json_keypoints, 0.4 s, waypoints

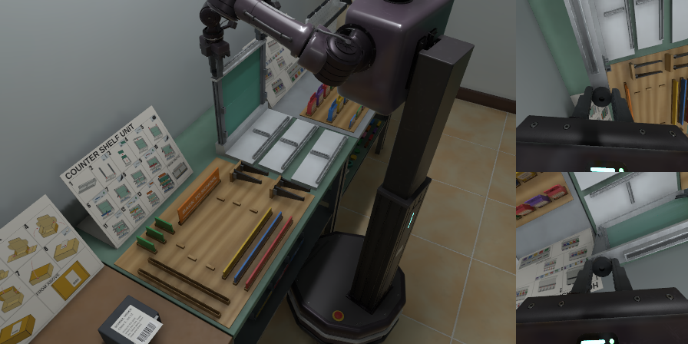R 650 -149 368, 0 0 -100, 9 100 0, 29. L 583 164 368, 0 -1 -100, -99 12 0, 29. Base. Camera -410 1045 1137, 49 -54 -69, -74 -67 0
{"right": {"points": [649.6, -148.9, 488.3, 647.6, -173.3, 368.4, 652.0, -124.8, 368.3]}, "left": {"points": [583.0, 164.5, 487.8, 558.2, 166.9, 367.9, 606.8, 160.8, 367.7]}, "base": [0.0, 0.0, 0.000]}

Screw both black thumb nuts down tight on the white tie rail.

{"right": {"points": [650.2, -150.1, 488.1, 642.4, -154.6, 368.1, 659.0, -143.5, 368.2]}, "left": {"points": [582.7, 165.3, 487.3, 577.6, 173.9, 367.3, 588.4, 157.0, 367.3]}, "base": [-0.1, -0.2, 0.000]}
